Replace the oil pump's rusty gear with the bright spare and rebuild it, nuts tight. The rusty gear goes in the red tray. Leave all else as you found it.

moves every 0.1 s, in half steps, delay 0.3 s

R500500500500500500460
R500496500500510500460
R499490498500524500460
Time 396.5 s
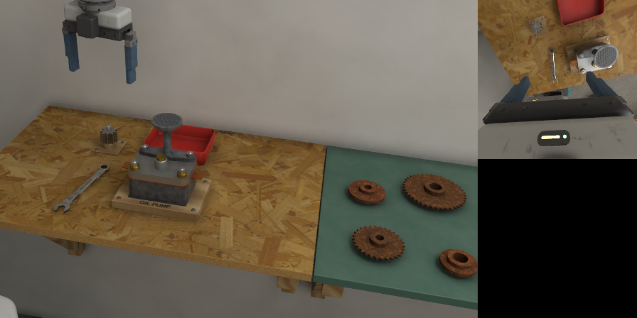C533 R441617499499600500594501467110e396544419

R503486495500548500460
R509488489500572500460
R516502483500590500460
R518520476500596500460
R522530473500598500460
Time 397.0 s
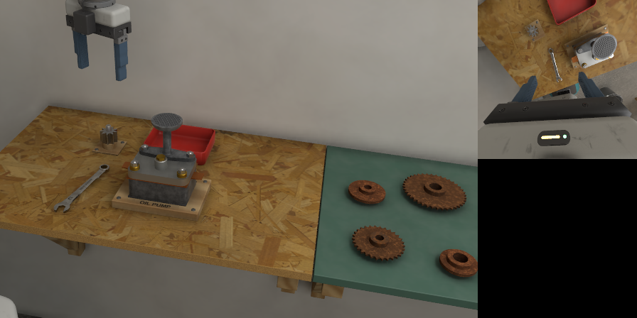C533 R442615498499600499579500438072e396544418

R523534471500598500467
R525536470500598500500
R523536471500598500500
R523536471500598500500
R523534471500598500500
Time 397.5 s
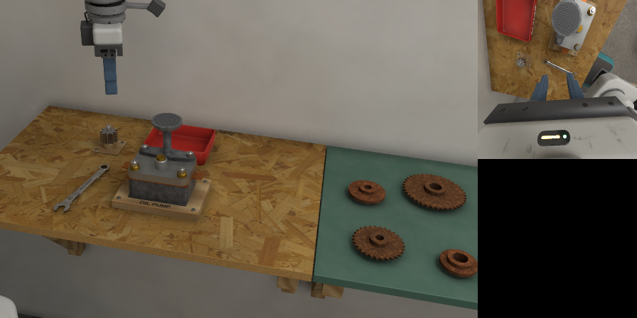C533 R448623491499600500503500400027e397544416

R525534470500598500500
R525536470500598500500
R523536471498598501500
R522534473498598499500
R519536478499598498500
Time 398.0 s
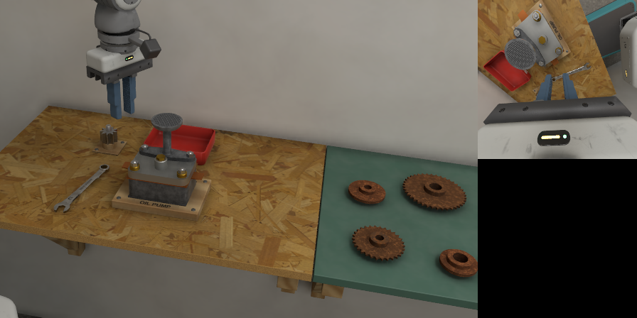C533 R454632484499600500425499434021e398544415

R512540484499596498500
R506540490500574500500
R503536497500542500500
R500524500500516500500
R500510500
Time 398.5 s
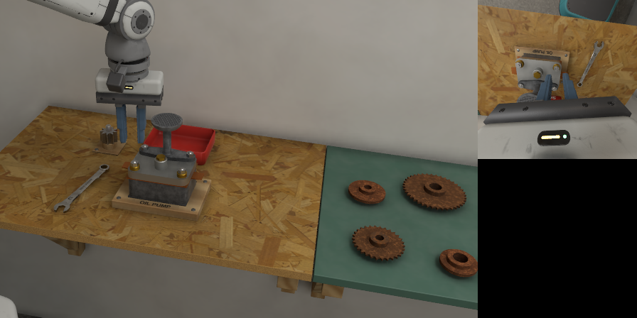C533 R458642479499600499401499510021e401544417

hold
hold
R500502500
R500516500
R500530500
R501536502
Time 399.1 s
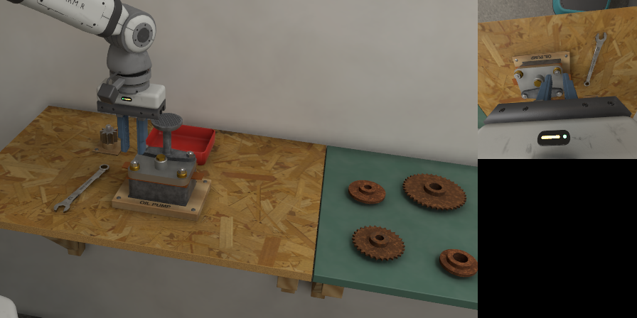C533 R458645479499600499401499517021e402545418

R501532502
R498518501
hold
hold
R500500500502502499480
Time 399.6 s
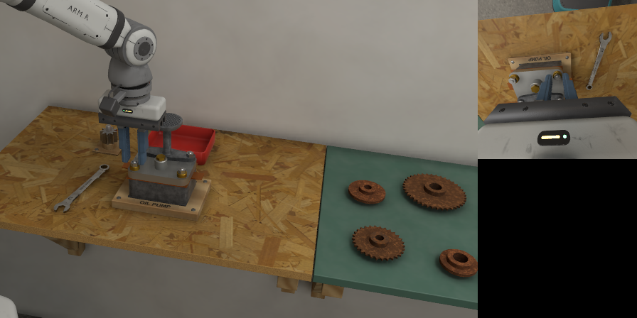C533 R458652479499600499401499517021e404545420

hold
R502500499500500500500
hold
hold
hold
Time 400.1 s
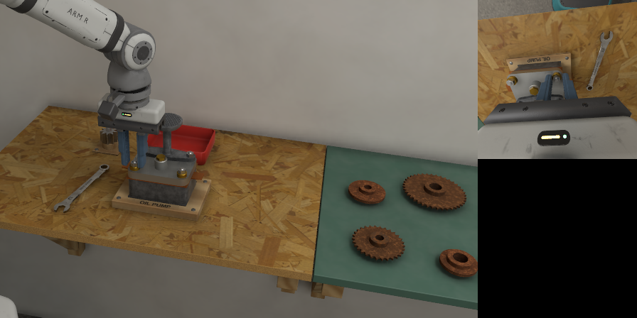C533 R458653479499600500402499518015e404545420

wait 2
R498500501500452500500
R498498501500406500500
R498498501500382500500
R498498501500380500500
R498498501500380500500
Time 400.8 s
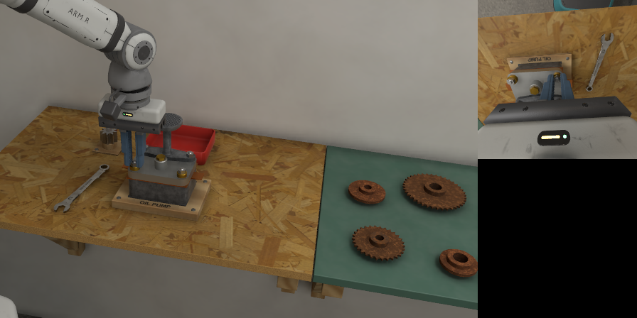C533 R458653479499600500400499496012e404545420

R498498501500380500500
R498498501501378502500
R498498501501378502500
R498498501501380502500
R498498501500380500500
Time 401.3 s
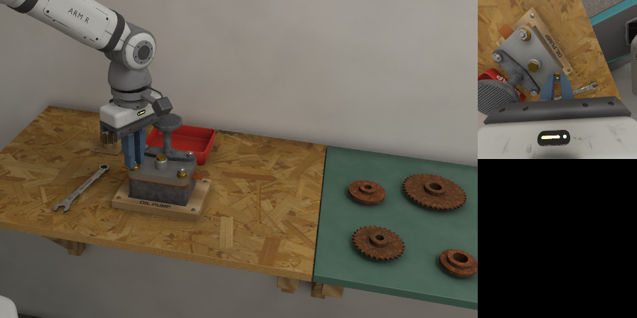C533 R458653479499600500455499411012e404545420

R498498501500380500500
R498498501500380500500
R498498501500380500500
R498498501500380500500
R498498501500380500500
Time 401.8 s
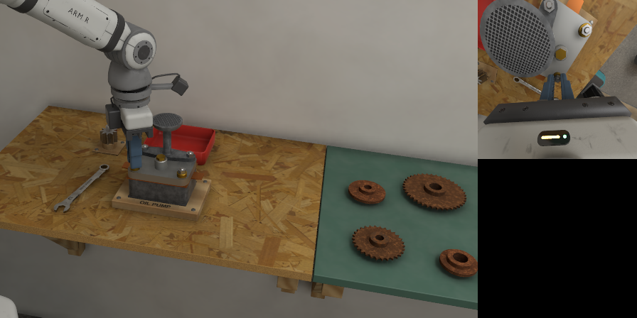C533 R458653479499600500557500418012e404545420

R498498501500380500500
R498498501500380500500
R498498501500380500500
R498498501500380500500
R500498500500380500500
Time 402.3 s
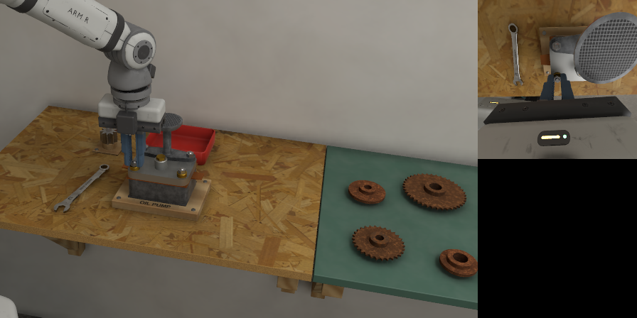C533 R458652479499600500599501511012e404545420

R500498500500382500500
R500498500500382500500
R500498500500380500500
R500498500500384500500
R500498500500404500500
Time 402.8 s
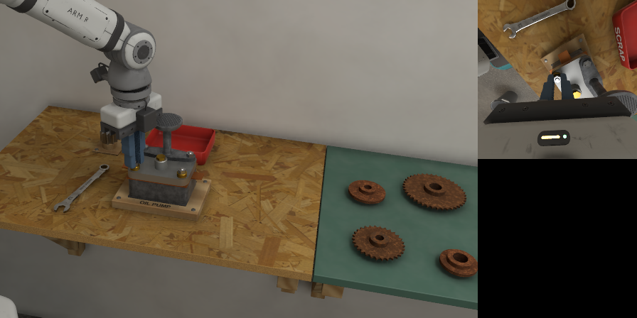C533 R458652479499600500539500592012e404545420

R500498500500430500510
R500500500500462500508
hold
hold
R500498500500508500500
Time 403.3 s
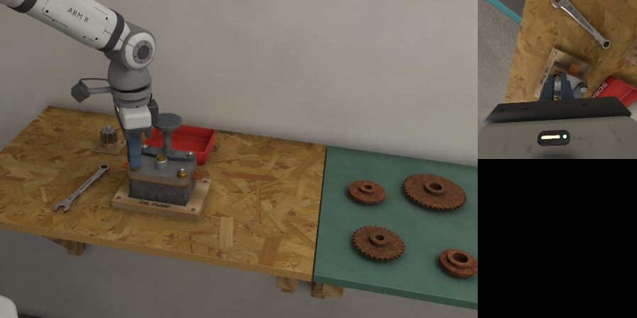C533 R458652479499600500458500591013e404545420

R500498500500548500500
R500500500500594500500
R500500500500618500500
R498500501498622501500
R498500501498622501500
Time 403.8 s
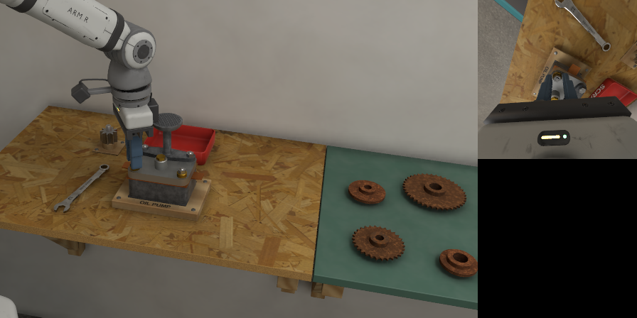C533 R458652479499600500477500597020e404545420

R500500500500622500500
R499500498500622500500
R499500498500622500500
R500500500500620500500
R500500500500620500500
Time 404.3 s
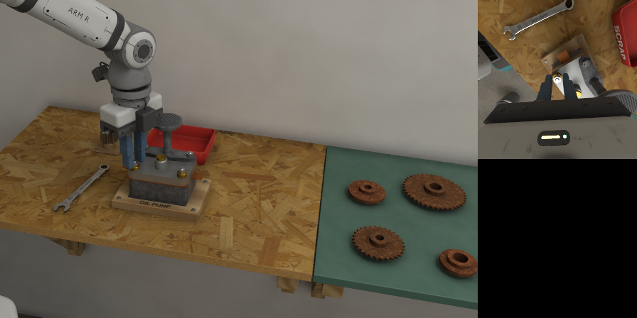C533 R458652479499600500575501566020e404545420

R500498500500622500500
R500500500500622500500
R500500500500622500500
R500500500500622500500
R500498500500622500500
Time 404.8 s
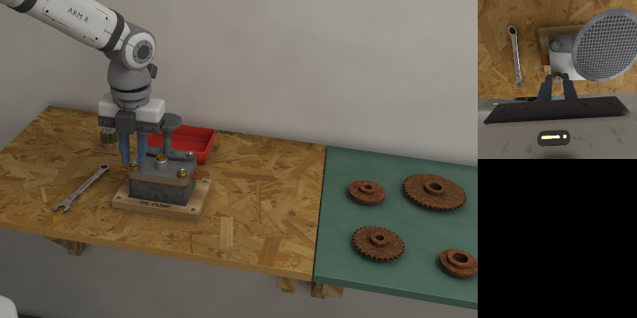C533 R458652479499600500593501464020e404545420

R500498500500622500500
R500500500500622500500
R500500500500622500500
R500500500500622500500
R500500500500622500500
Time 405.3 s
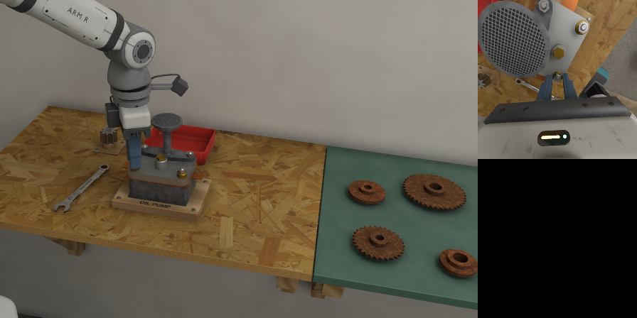C533 R458652479499600500511500401020e404545420

R500500500500622500500
R500500500500622500500
R500500500500622500500
R500500500500614500491
R500500500500574500500
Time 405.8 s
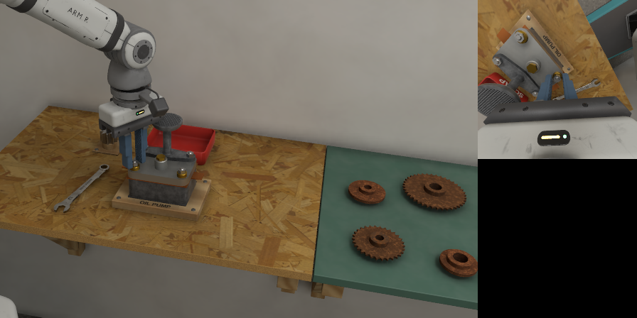C533 R458652479499600500417499445020e404545420

hold
hold
hold
R498498501500500500500
hold
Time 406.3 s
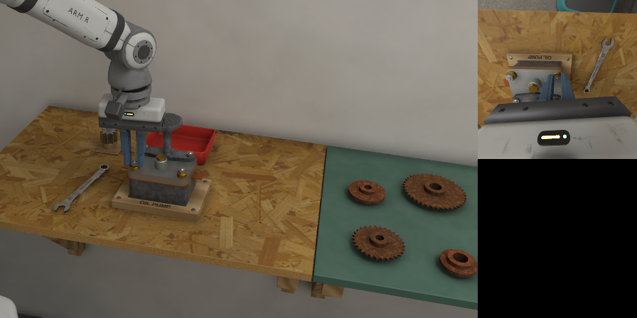C533 R458652479499600500400499507013e404545420

hold
R498498501500452500500
R498498501500406500500
R498498501500384500500
R500498500500382500500
R500498500501382502500
R500498500501382502500
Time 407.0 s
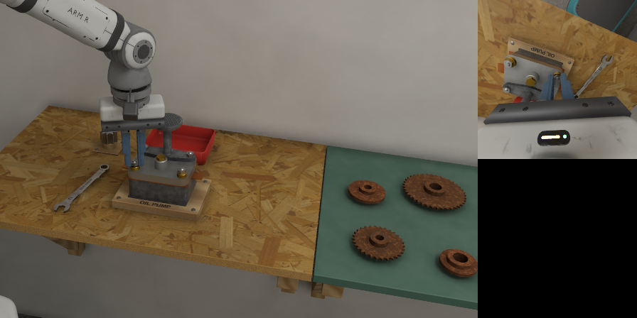C533 R458652479499600500410499457013e404545420

R500498500500382500500
R500498500500382500500
R500498500500384500500
R500498500500384500500
R500498500500382500500
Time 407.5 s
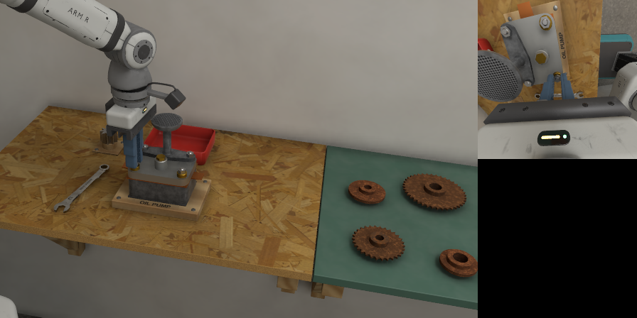C533 R458652479499600499494499400013e404545420

R500498500500382500500
R500498500500384500500
R500498500501384502500
R498498501501382502500
R498498501500382500500
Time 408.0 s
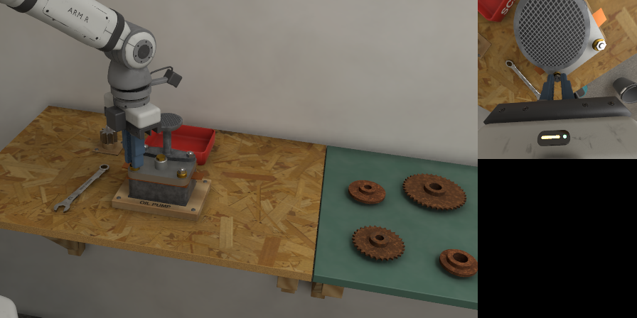C533 R458652479499600499583500444013e404545420

R498498501500384500500
R498498501500384500500
R498498501500382500500
R498498501500382500500
R498498501501384502500
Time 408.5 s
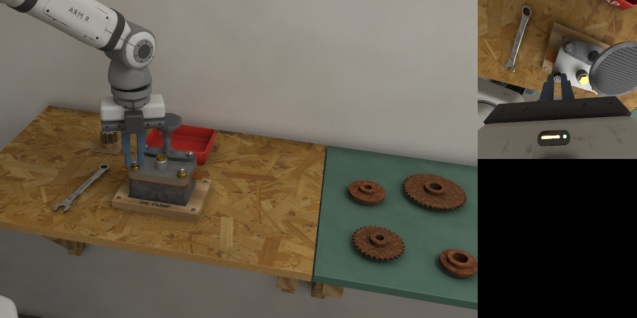C533 R458652479499600499590501544013e404545420

R498498501501384502500
R498498501501382502500
R498500501500386500500
R498500501500406500500
R498500501500432500507
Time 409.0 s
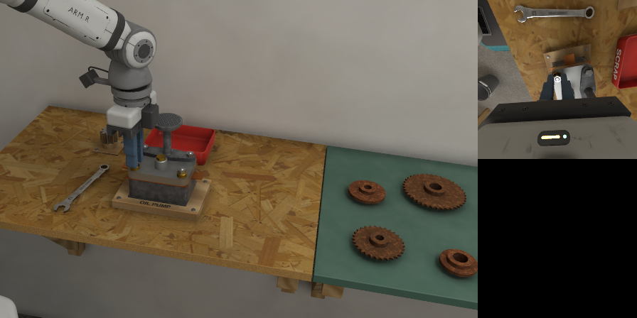C533 R458652479499600499507501600013e404545420

R498500501501462502500
hold
hold
R499500498500508500500
R499500498500550500500
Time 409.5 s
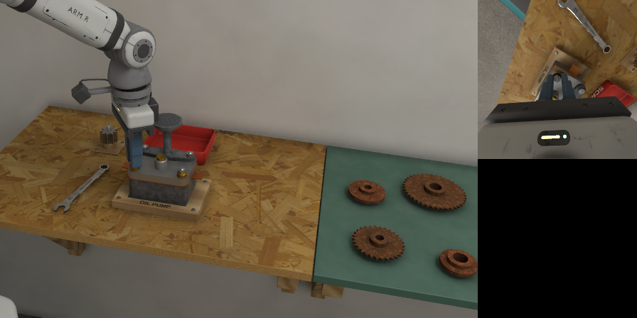C533 R458652479499600499455500590020e404545420

R500500500500594500500
R500500500500616500500
R500498500500620500500
R500498500500622500500
R500500500500622500500
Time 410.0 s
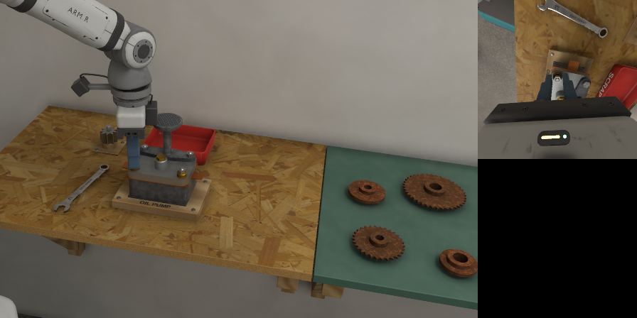C533 R458652479499600499509501600020e404545420

R500500500500622500500
R500500500498622501500
R500500500498622501500
R500500500500622500500
R500500500500622500500
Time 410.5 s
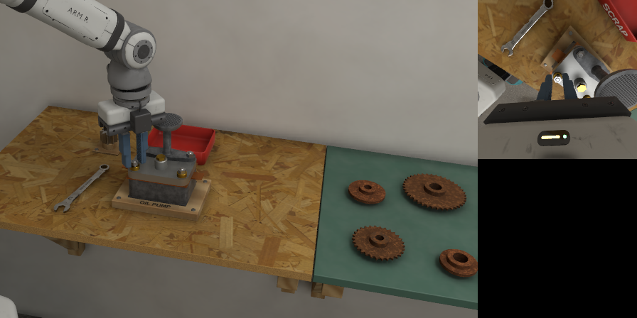C533 R458652479499600500592501538020e404545420

R500498500500622500500
R500500500500622500500
R500500500500622500500
R500500500500622500500
R500500500498622501500
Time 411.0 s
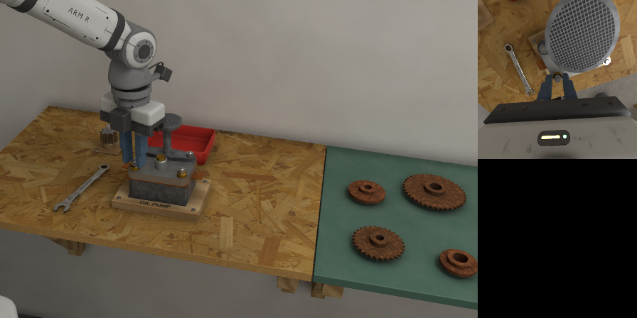C533 R458652479499600500577501436020e404545420

R500498500500622500500
R500498500500622500500
R500500500500622500500
R500500500500622500500
R500500500500622500500
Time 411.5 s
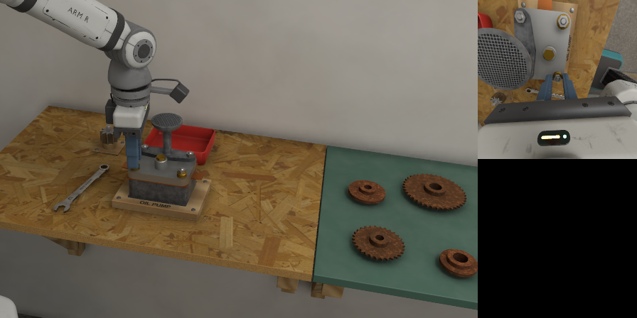C533 R458652479499600500478500402020e404545420

R499500498500622500500
R500500500500622500500
R500500500500614500491
R500498500500572500500
R500500500500528500500
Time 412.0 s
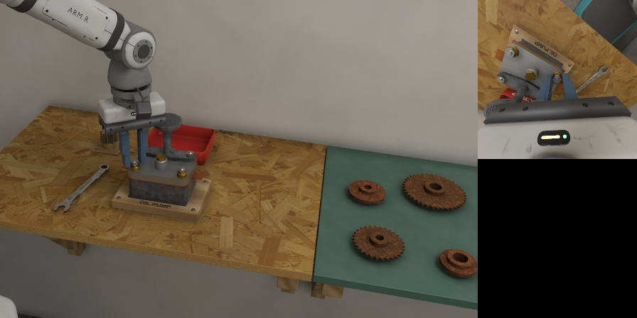C533 R458652479499600500403499474020e404545420

hold
hold
hold
R498500501500454500500
R498498501500408500500
R498498501500384500500
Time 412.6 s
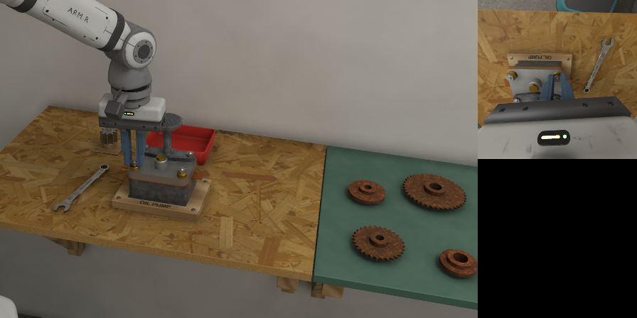C533 R458652479499600500400499507013e404545420

R498498501500382500500
R498498501500382500500
R498498501500382500500
R498498501500382500500
R498500501501382502500
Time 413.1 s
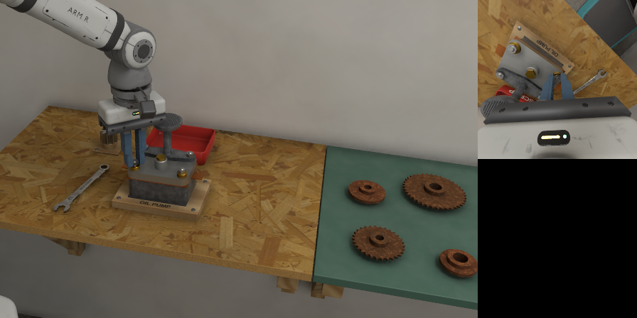C533 R458652479499600500428499431013e404545420

R498500501501382502500
R498500501500382500500
R498500501500382500500
R498498501500382500500
R498498501501382502500
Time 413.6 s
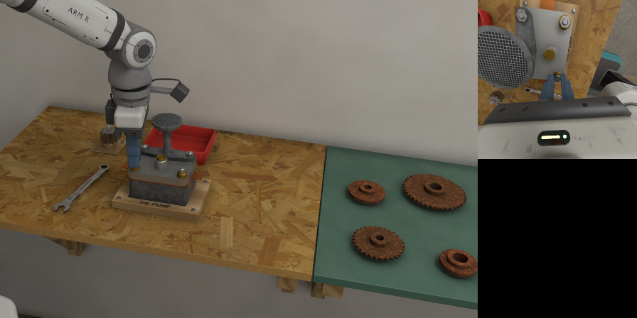C533 R458652479499600500524500403013e404545420

R498498501501382502500
R498498501500382500500
R498498501500382500500
R498498501500382500500
R498498501500382500500
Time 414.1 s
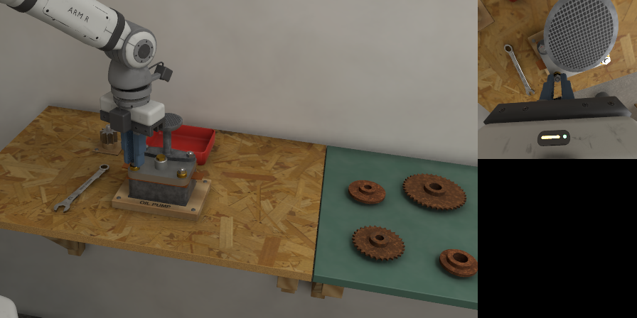C533 R458652479499600500596501472013e404545420

R498498501500382500500
R498498501501382502500
R498498501501382502500
R498498501500382500500
R498500501500382500500
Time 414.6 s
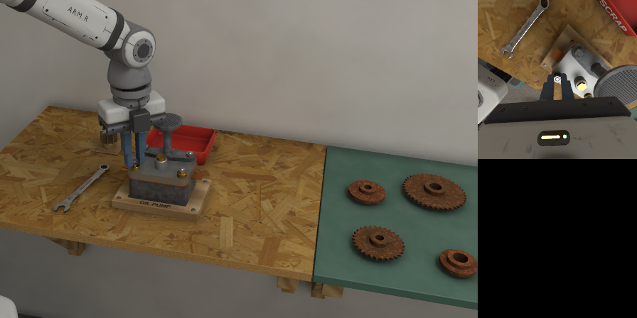C533 R458652479499600499572501569013e404545420

R498500501500386500500
R498500501501406502500
R498500501501430502507
R498500501500462500500
R498500501500486500500
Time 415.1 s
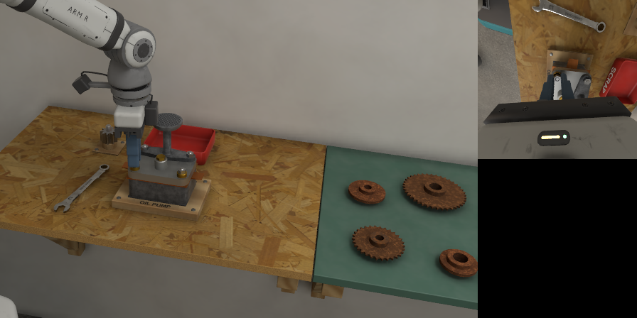C533 R458652479500600499479501598013e404545420

hold
hold
hold
hold
hold
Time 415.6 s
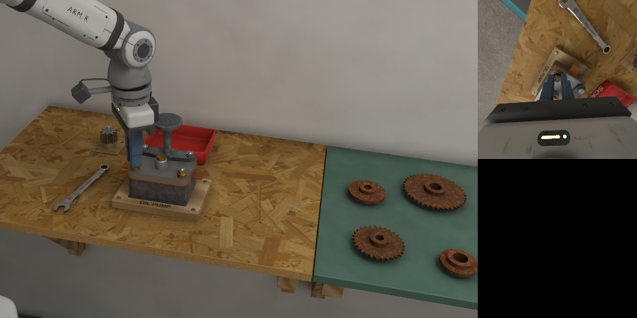C533 R458652479499600499456500590013e404545420

R500500500500508500500
R500500500500546500500
R500498500500588500500
R502498499500612500500
R502500499500616500500
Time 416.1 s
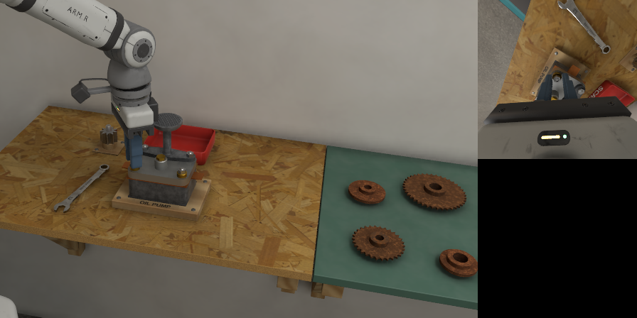C533 R458652479499600499461500592020e404545420

R500500500500616500500
R498500501500616500500
R498500499500618500500
R499500498500618500500
R502498499498618501500
